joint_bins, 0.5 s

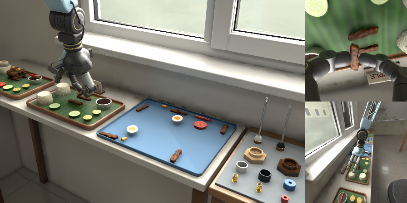R joints 9 47 8 110 -8 12 -68, 724 -15 859, 19 6 -98, 32 94 12, 11, tips 0 -20 159, 30 119 162, 0 14 161, -30 119 162. Torso joints 585. Camera -68 -688 1336, 80 39 -45, 45 -89 2

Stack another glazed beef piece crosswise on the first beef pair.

128 137 140 123 112 129 108 12 128 128 128 128 128 128 128 128 128 128 128 128 128
